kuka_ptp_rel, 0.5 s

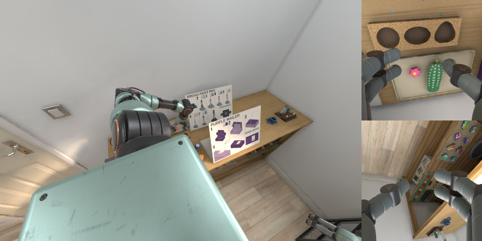R joints 22 -1 90 21 -99 -108, 568 -146 201, 20 37 -91, -44 86 25, 30, tips 0 -24 145, 12 23 146, -12 23 147. L joints -27 68 95 59 -74 0, 297 564 118, -13 12 -98, -98 13 15, 50, tips 0 34 145, 12 -33 146, -12 -33 146. Torso joints 914. Base. Head 66 49. Camera 86 73 823, 27 60 -75, 91 -41 0

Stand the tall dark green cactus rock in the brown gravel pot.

R: PTP_REL {A1 0.01, A2 0.06, A3 -0.02, A4 0.08, A5 0.02, A6 0.00}
R: GRIP(30.1)
L: PTP_REL {A1 0.20, A2 -0.04, A3 -25.64, A4 18.56, A5 12.87, A6 -28.41}
L: GRIP(49.9)
